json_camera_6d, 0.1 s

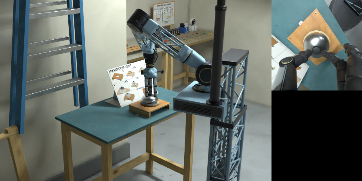R 102 -4 2868, 0 94 34, 5 34 -94, 29, tips 0 -28 175, 30 95 176, 0 24 177, -30 94 176. Camera 1989, 0 -94 -34
{"arm": {"position": [0.102, -0.004, 2.868], "rotation": [0.999, -0.021, 0.046, 0.050, 0.343, -0.938], "gripper": 0.029, "thumb": [0.000, -0.028, 0.175], "index": [0.030, 0.095, 0.176], "middle": [0.000, 0.024, 0.177], "ring": [-0.030, 0.094, 0.176]}}

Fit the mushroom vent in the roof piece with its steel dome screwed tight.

{"arm": {"position": [0.102, -0.039, 2.855], "rotation": [0.999, -0.022, 0.045, 0.050, 0.342, -0.938], "gripper": 0.047, "thumb": [0.000, -0.038, 0.175], "index": [0.030, 0.112, 0.167], "middle": [0.000, 0.035, 0.178], "ring": [-0.030, 0.112, 0.167]}}
